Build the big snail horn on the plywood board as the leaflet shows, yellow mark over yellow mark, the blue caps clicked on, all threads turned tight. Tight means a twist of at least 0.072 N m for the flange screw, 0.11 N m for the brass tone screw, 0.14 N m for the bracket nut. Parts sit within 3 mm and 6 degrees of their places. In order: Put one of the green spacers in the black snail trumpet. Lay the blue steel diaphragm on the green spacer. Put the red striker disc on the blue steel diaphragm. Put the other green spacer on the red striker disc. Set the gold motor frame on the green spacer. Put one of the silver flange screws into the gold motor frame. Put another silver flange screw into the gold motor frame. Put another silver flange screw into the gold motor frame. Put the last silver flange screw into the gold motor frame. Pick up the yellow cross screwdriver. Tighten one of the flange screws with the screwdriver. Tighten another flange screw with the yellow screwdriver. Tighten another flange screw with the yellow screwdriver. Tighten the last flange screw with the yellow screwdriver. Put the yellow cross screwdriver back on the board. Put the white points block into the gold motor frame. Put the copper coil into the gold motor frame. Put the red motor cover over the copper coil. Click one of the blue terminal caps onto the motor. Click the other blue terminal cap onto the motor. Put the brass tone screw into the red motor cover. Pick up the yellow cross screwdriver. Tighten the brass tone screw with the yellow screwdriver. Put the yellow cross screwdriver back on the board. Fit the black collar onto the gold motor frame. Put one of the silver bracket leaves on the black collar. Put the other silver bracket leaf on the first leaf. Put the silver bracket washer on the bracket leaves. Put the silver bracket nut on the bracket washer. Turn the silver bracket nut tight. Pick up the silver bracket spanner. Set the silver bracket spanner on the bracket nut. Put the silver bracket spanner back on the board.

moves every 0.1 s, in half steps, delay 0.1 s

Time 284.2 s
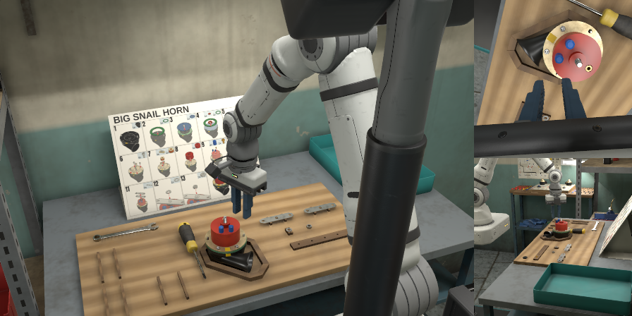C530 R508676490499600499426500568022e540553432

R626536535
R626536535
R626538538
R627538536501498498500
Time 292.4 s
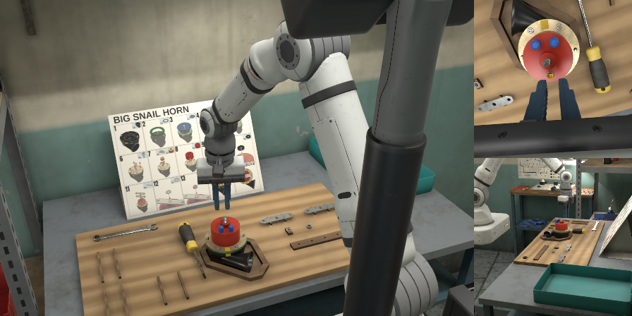C530 R493675498500600499400500491014e532558439

R484498506500424500500
R481506507500420500500
R480508508500420500500
R479510510499422502500
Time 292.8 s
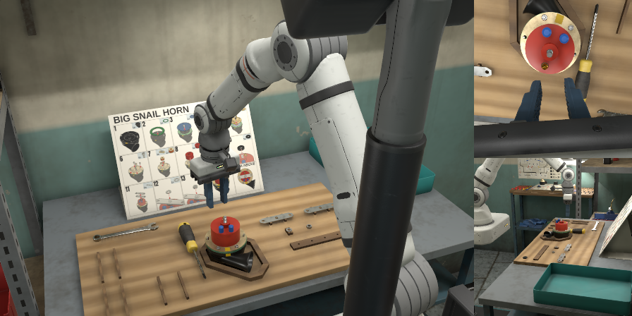C530 R489675499501600499418500443033e531559439

R477510509499422502500
R478512507499422502500
R477512509502420501500
R477512509502420501500
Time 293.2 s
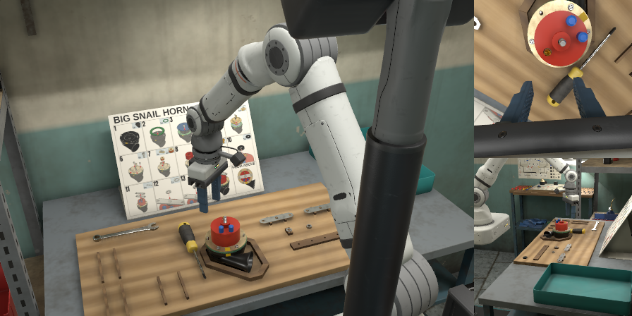C530 R485677501501600499460499408050e528561442

R477510509501420503500
R477510509499422502500
R477510509500422500500
R477512509500422500500
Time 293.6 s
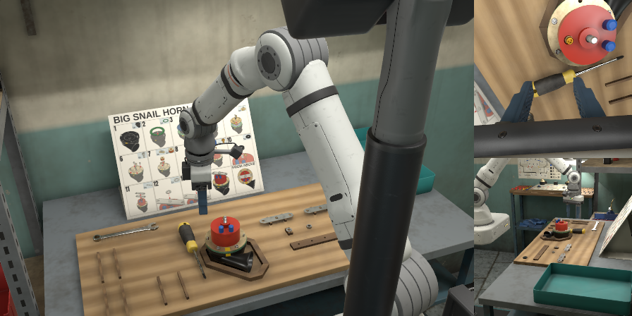C530 R480679503500600499514499401050e525564444

R478512507499420502500
R478510507501420503500
R478510507502420501500
R477510509502422501500
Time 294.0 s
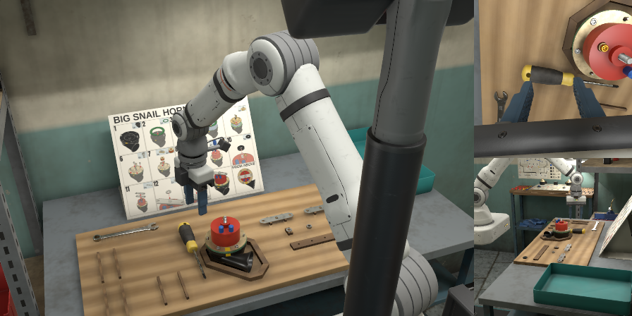C530 R476682505500600500565500424050e522567446

R476510511500422500500
R479512510499422502500
R480512508499420502500
R482514505500422500500
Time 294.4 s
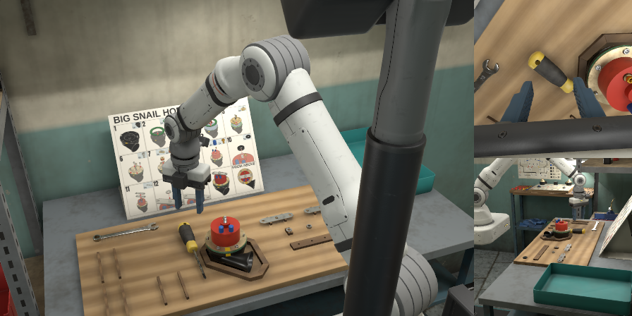C530 R471684507500600500595500469050e518570448

R485516505502422501500
R489518502502426501500
R496516502499440502500
R499512502500458500500
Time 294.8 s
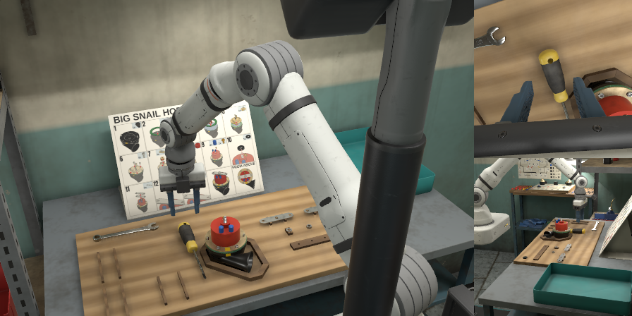C530 R468687508500600500598500521050e516573450

R500506500500478500500
hold
hold
hold
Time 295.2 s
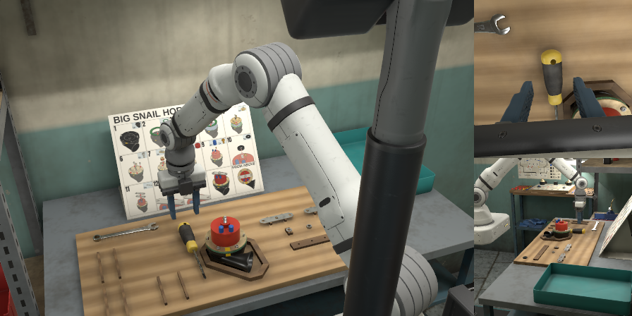C530 R468688508500600500594500535050e515574450

R499518502
R499536502
R500552500
R500554500
R500550500
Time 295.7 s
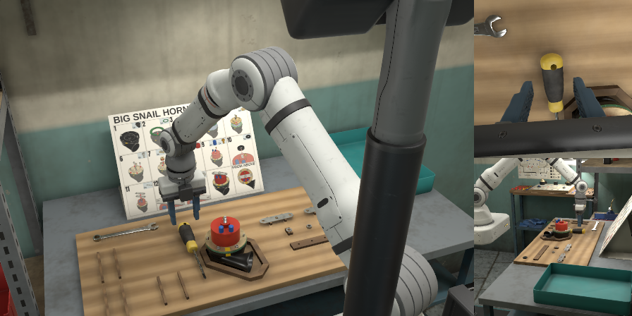C530 R468695508500600500594500535050e514577452

R500544500
R500538500
R501532498
R500520500
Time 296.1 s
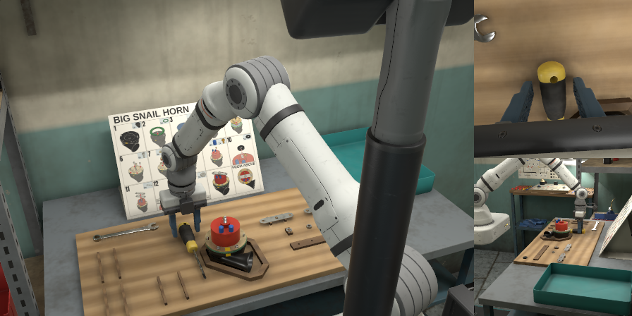C530 R468704508500600500594500535050e511582455

hold
hold
R500498500502502501495
hold
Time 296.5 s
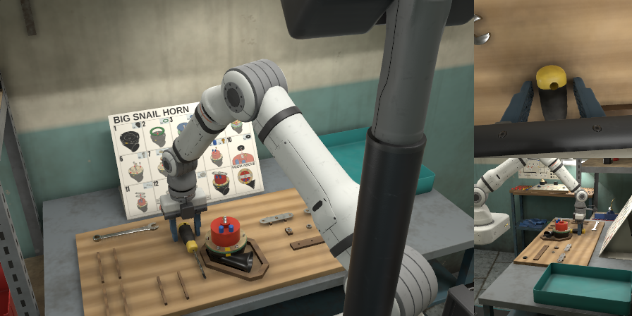C530 R468707508500600500594500535050e510584456

R501500498500500500500
R501500498500498500495
hold
R500498500500500500495
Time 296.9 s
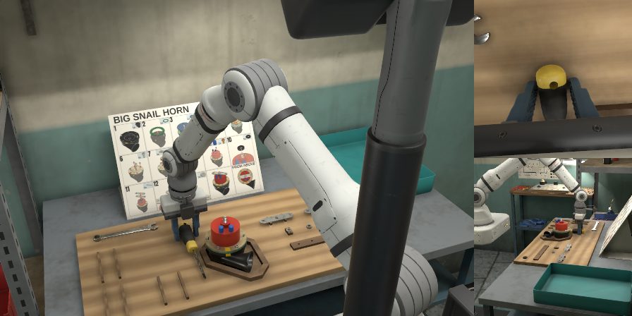C530 R468707508500600500594500534040e510583456

hold
R500500500500500500495
hold
hold
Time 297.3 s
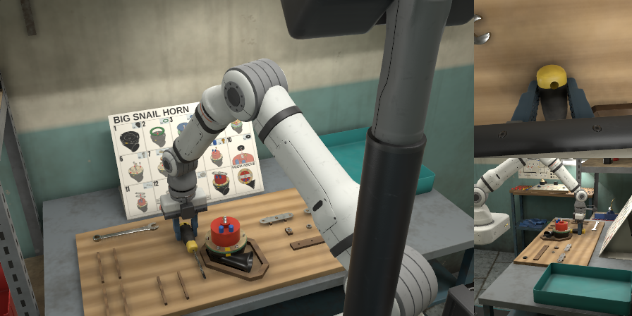C530 R468706508500600500594500535033e510583456

R500500500500500500495
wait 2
R500476500503502499500
R498450503510504499504
R494418506527510499500
R490402508545516496500
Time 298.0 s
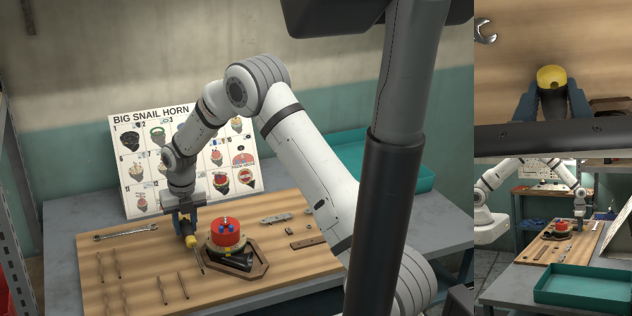C530 R468700509500600505594498533033e512580454

R485398509558522495500
R483406511564524494500
R482412512567524494500
R482414512568526495500
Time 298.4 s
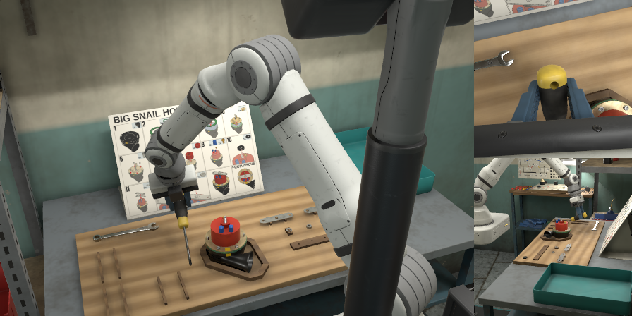C530 R465681511507590543598486515033e513568440

R483416511573526495500
R483420511577528496500
R483426508580528495500
R482436505580528495500
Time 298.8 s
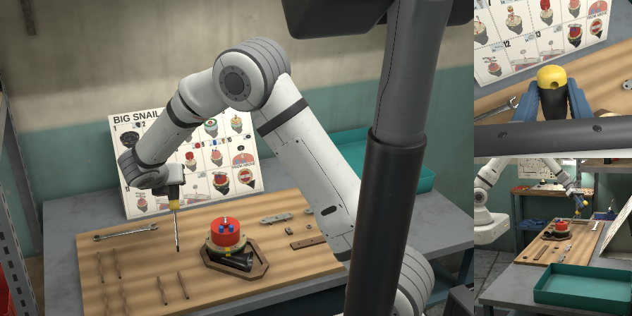C530 R462664512520559578598483488033e508566430

R483458503578528494500
R484482502578530494500
R485508497569526493500
R489528495554520495500
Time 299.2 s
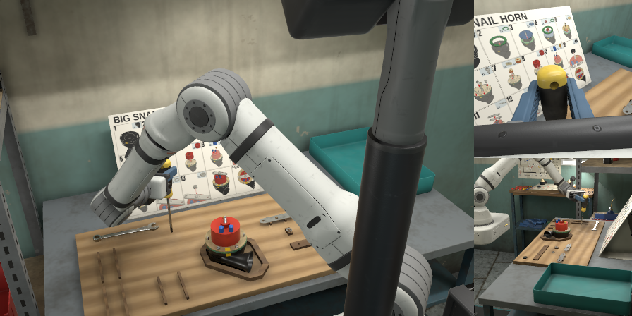C530 R458657513538512592592493462033e494579430

R494536494535512497500
R499532497518506498500
R501520498
R503508499
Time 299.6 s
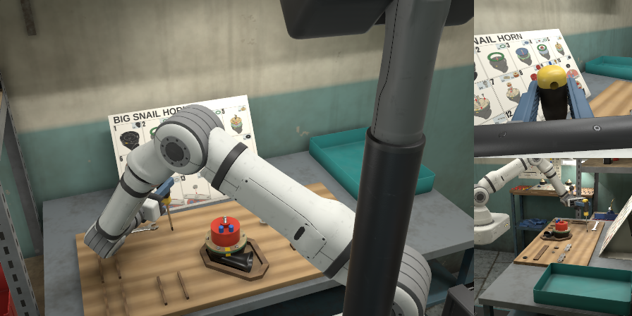C530 R457663512545491589589500455033e483596433

R501508498493500503500
R498510496484500506500
R497512491473500511500
R495514485466502516500
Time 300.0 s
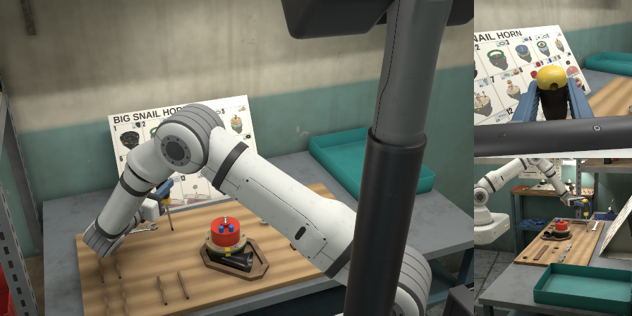C530 R456664511545497589589501455033e483595433

R494514484460502517504
R492516483459500519500
R492516483459500519500
R492514483459500519500
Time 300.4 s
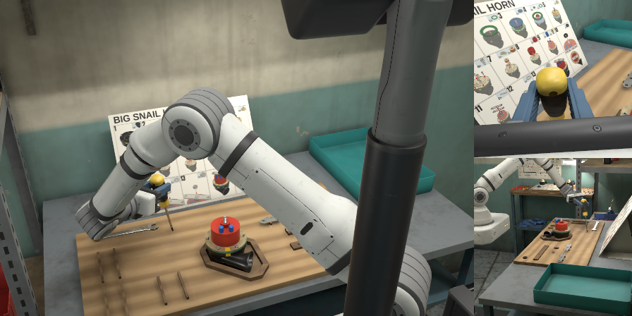C530 R455666508544524587589501455032e487586429

R492514483462500518504
R492516480461500520500
R490518479458500520500
R492516483459500519500
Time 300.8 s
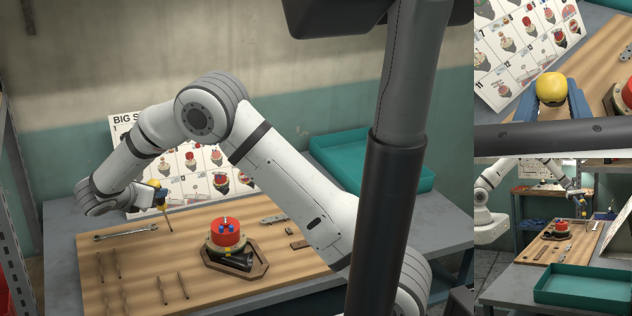C530 R453668504539550577589501454032e493579428

R494514484461500520500
R490516482460500521500
R490516482458500520500
R490516482459500519500
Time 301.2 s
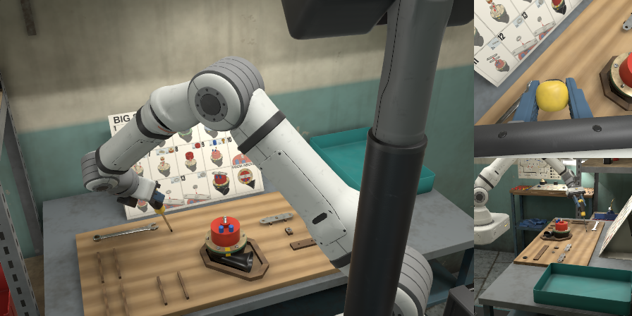C530 R451670501531573561589501454032e498573428

R491514485463500519500
R494510487471500515500
R496508492479500510500
hold
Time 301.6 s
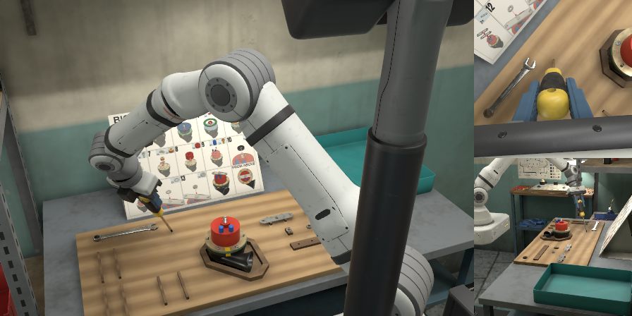C530 R450672498522587544589500455032e503571430

hold
hold
R506474506492500504500
R509442515486500507500
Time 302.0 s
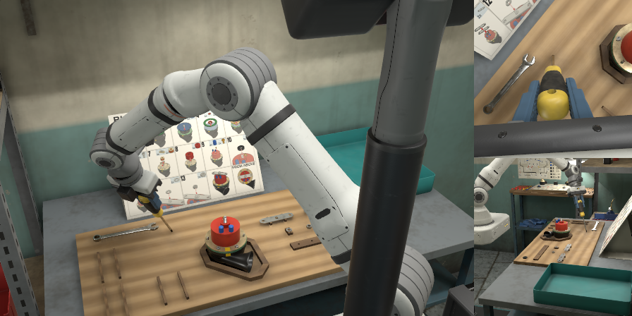C530 R450672498521588542589500454032e503571431

R511404524482500510500
R513390520483498508500
R513382520483498508500
R525390516483498508500
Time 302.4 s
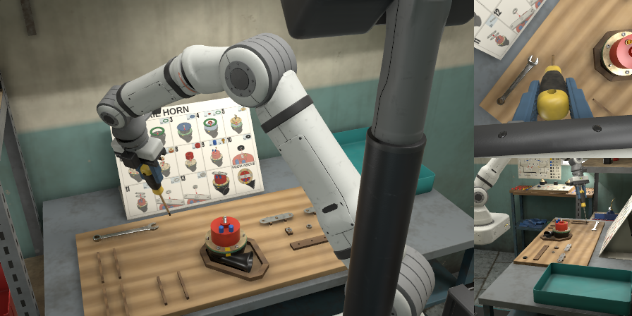C530 R452654502515594530589500455032e511565432

R556422506482500510500
R587462488483500508500
R610486479483500508500
R612492478483498508500
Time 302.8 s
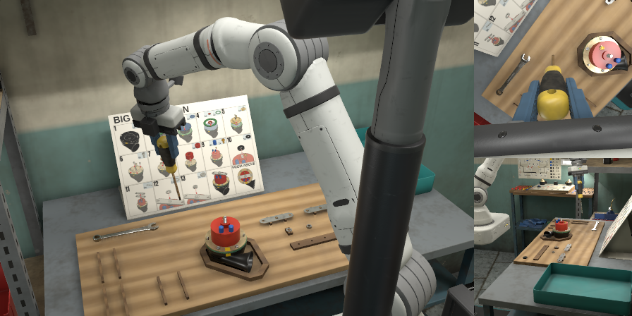C530 R465640502509598519590500456032e522558430

R611494480483498508500
R608496482483500508500
R593498487483500508500
R568498495484500506500
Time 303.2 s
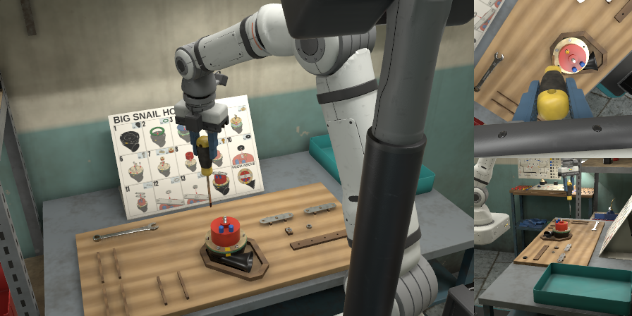C530 R487639498503600507590501456032e537551425

R539500502488498504500
hold
R501500498500500500500
hold
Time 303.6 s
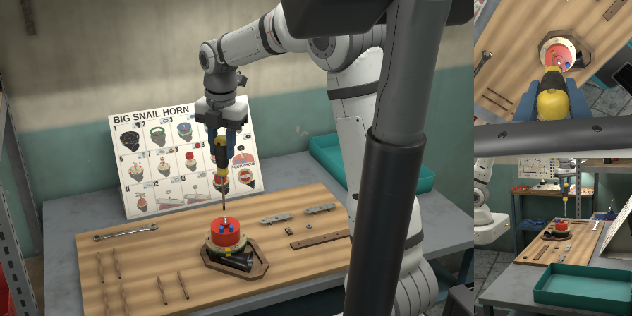C530 R494639498500600500590500457032e542549425

hold
hold
R500514500500490500490
R501528498500482500500
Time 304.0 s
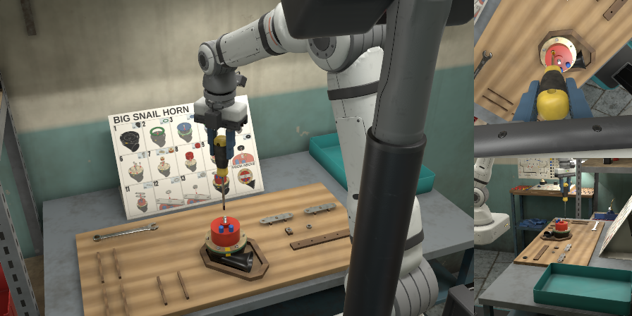C530 R494640498500600501590500457032e542549424

R501528498500484500500
R500518500
R500510500
R500510500
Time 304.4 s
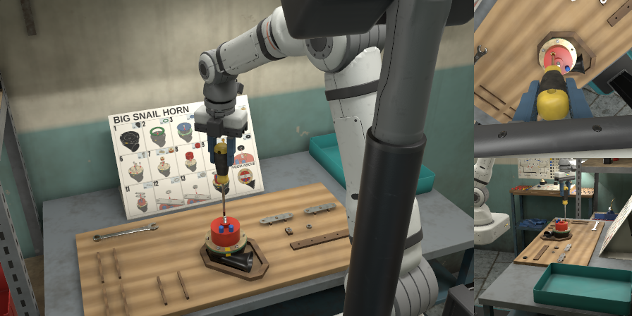C530 R494644498500600501594500465032e541550426

hold
hold
R502504501500548500500
R502502501500596500500
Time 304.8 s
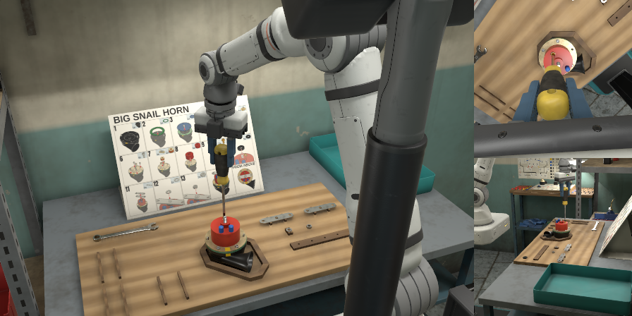C530 R494645498500600501593500464032e541550426

R502502501500620500500
R498502499501622498500
R498502499501624498500
R497502501499624497500
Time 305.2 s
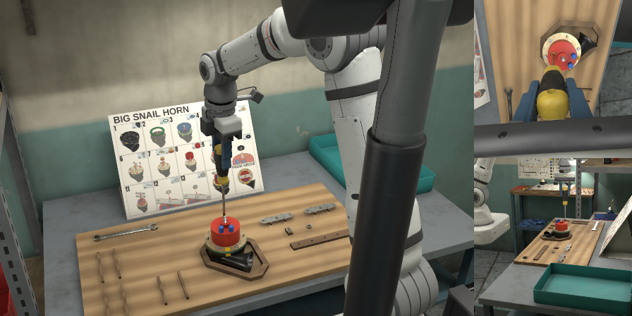C530 R494645498500600501538501407032e541550426

R501502503498622499500
R500502500500622500500
R503502499500622500500
R503502499500622500500
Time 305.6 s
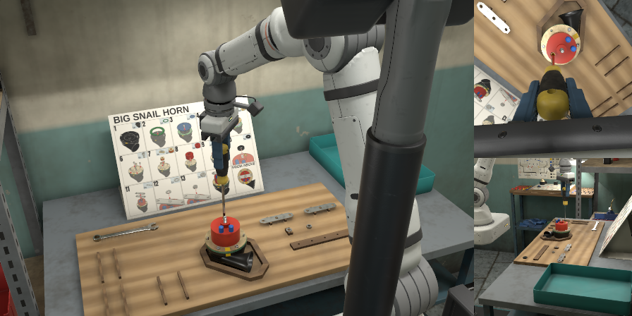C530 R494645498501600500455501411032e541550426

R501502498500622500500
R500502500498622499500
R500502500498622499500
R499502502498622499500
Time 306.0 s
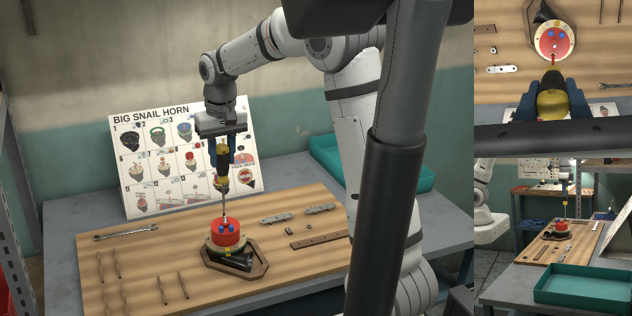C530 R494645498500600500403500475032e541550426

R499502497500622500500
R499502497500622500500
R499502497500622500500
R501502498499622502500
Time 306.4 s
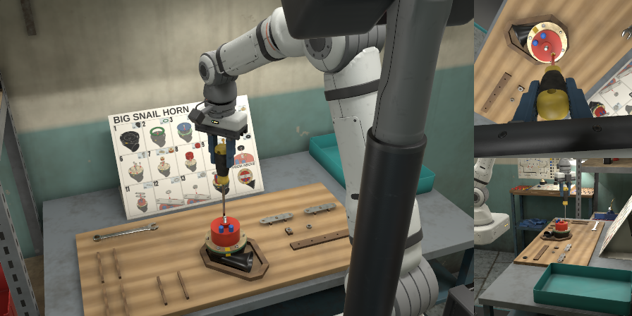C530 R494645498500600500417500557032e541550426

R501502498499622502500
R501502498499622502500
R497502498500622500500
R497502498500622500500
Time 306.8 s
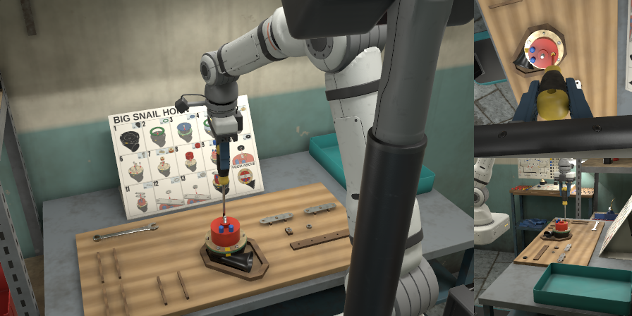C530 R494645498500600500488500599032e541550426

R498502499500622500500
R499502502499614502500
R499492502499574502500
R499484502499522502500
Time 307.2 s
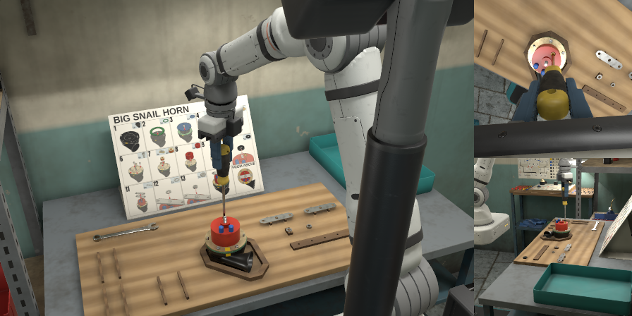C530 R494645498500600500563500577032e541550426

R499484497502456501500
R502492497502406501500
R500498500500380500500
R502500504499376502500
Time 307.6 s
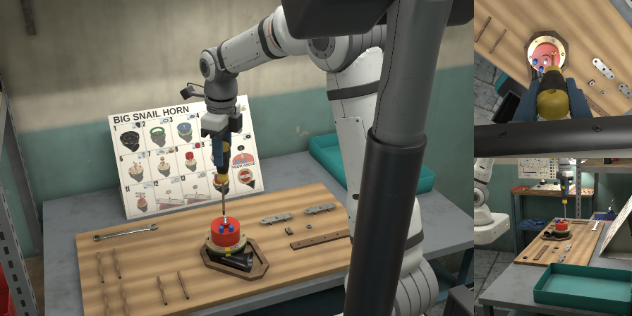C530 R494643497499600501531500595032e542550425

R500500500500374500500
R501500498500374500500
R498498499500374500500
R500500500500374500500
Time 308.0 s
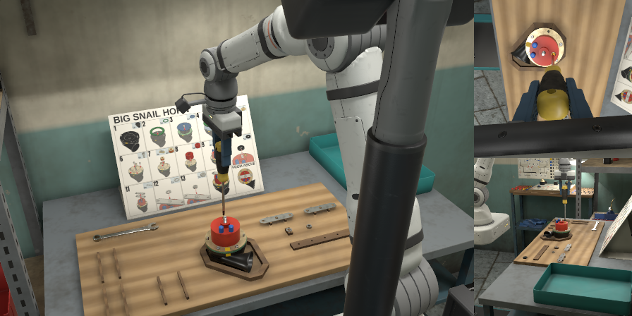C530 R494643498500600500438500578031e542550426

R500500500500374500500
R501498498500374500500
R500498500500374500500
R500500500500372500500
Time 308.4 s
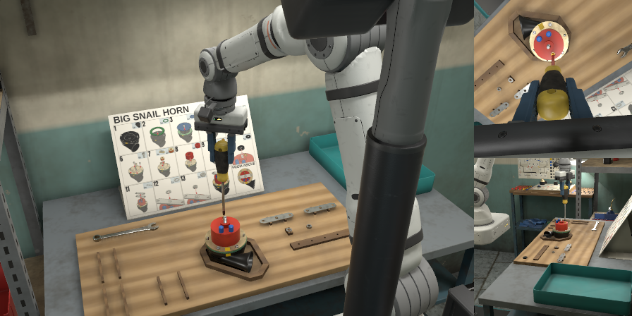C530 R494643498500600500401500513031e541550426

R500500500500372500500
R501498498500374500500
R501498498500374500500
R500500500500374500500
